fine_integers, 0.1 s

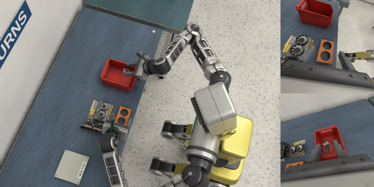R 477 -183 130, 77 1 -64, 2 -100 0, 43. L 428 44 64, 2 -78 -62, -100 -3 0, 78. Base. Camera 275 449 1377, 8 -39 -92, -94 -32 6
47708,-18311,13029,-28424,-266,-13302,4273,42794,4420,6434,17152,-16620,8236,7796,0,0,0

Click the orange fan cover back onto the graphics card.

47709,-18307,13027,-28423,-268,-13303,2543,42793,3914,5985,17142,-16626,8232,7796,-14,0,-1
